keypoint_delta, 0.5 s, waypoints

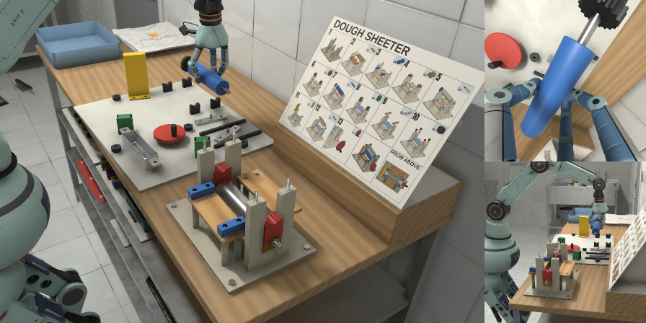R -69 494 1175, 4 100 5, 84 -6 55, 25, tips 0 -49 146, 6 4 146, -4 4 147. Base. Camera 660, 1 56 83, 100 -2 0

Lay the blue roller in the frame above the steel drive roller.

R542454333482499481506503497t500535489i465479465m535477463 B500500500
